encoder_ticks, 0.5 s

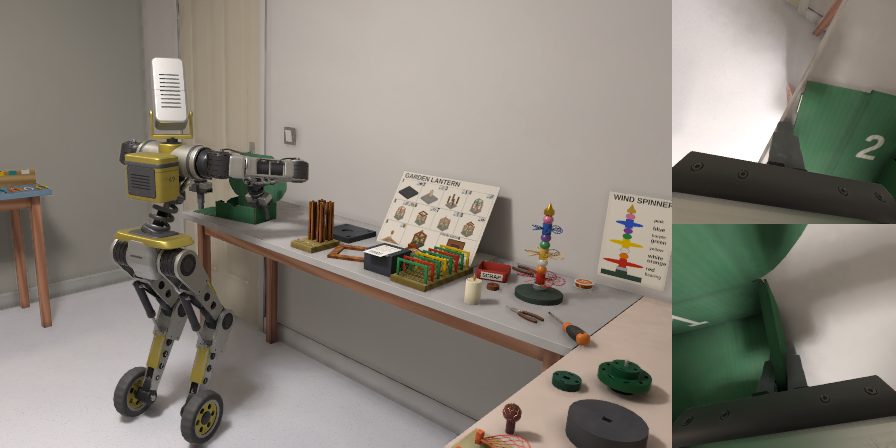R joints 83 42 -102 118 -130 76 -91, 451 -142 25, 45 -3 -89, -8 -100 0, 9. L joints 75 48 -85 91 80 -84 39, 478 248 12, 0 0 -100, -7 -100 0, 0. Torso joints 354. Base. Camera -1573 -1527 620, 86 44 -25, 46 -89 4
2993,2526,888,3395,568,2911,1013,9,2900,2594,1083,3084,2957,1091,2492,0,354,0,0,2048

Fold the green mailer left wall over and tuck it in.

2987,2525,881,3389,561,2906,1011,6,2898,2602,1105,3083,2995,1098,2477,0,353,0,0,2048
